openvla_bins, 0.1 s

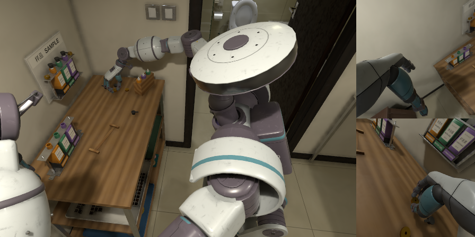R -426 -200 1468, -1 71 70, -91 28 -30, 17, tips 22 42 151, 34 80 154, 8 79 153. L -408 126 514, -1 71 71, 98 15 -13, 119, tips 22 14 152, 30 -130 154, 6 -130 154. Base. Camera 1761, 1 -71 -70

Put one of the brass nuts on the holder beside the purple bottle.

128 127 126 128 128 128 5 128 128 128 128 128 128 128 128 128 128 128 128 128 128 128 255 128 128 128 128 128 128 128 128 128 128 128 128
